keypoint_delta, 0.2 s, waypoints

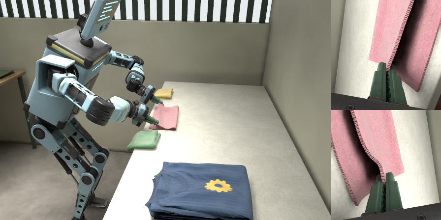R -48 703 1386, 87 49 11, 49 -87 -6, 3. L -27 701 1652, 84 49 -25, -49 87 7, 3. Base. Camera 1540, 0 41 91, 100 0 0

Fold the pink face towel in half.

R489509501509485500503492500 L488509502509484498503490499 B500500500
